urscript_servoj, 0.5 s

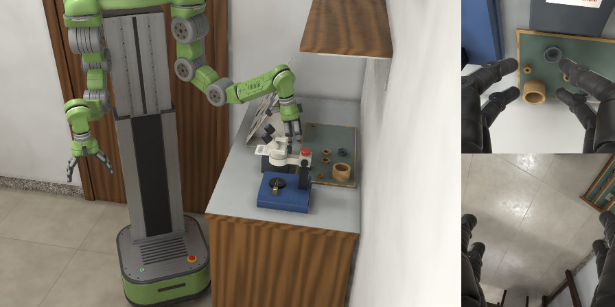R joints 14 -38 69 87 110 160 6, 372 -269 125, 0 0 -100, 0 100 0, 126, tips 18 -74 147, 18 74 147, -18 74 147, -18 -74 147. L joints 37 -3 55 70 120 141 60, 448 509 176, 12 21 -97, -90 43 -1, 42, tips 19 29 147, 18 -29 147, -18 -29 147, -18 29 147. Torso joints 844. Base. Camera 1938 -199 1155, -81 24 -54, 29 96 -1
servoj([0.2420, -0.6717, 1.1980, 1.5143, 1.9179, 2.7859, 0.1039]) # right
rq_move(0) # right
set_thumb([0.018, -0.074, 0.147]) # right
set_index([0.018, 0.074, 0.147]) # right
set_middle([-0.018, 0.074, 0.147]) # right
set_ring([-0.018, -0.074, 0.147]) # right
servoj([0.6538, -0.0517, 0.9677, 1.2192, 2.0883, 2.4532, 1.0547]) # left
rq_move(169) # left
set_thumb([0.019, 0.029, 0.147]) # left
set_index([0.018, -0.029, 0.147]) # left
set_middle([-0.018, -0.029, 0.147]) # left
set_ring([-0.018, 0.029, 0.147]) # left
set_torso([0.844])
set_base([0.000, 0.000, 0.0000])

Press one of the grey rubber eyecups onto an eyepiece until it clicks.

servoj([0.2426, -0.6730, 1.1987, 1.5148, 1.9172, 2.7856, 0.1033]) # right
servoj([0.7950, 0.3053, 0.6377, 0.8688, 2.3402, 2.2317, 0.8851]) # left
set_index([0.018, -0.030, 0.147]) # left
set_middle([-0.018, -0.030, 0.147]) # left
set_base([0.000, 0.000, 0.0003])
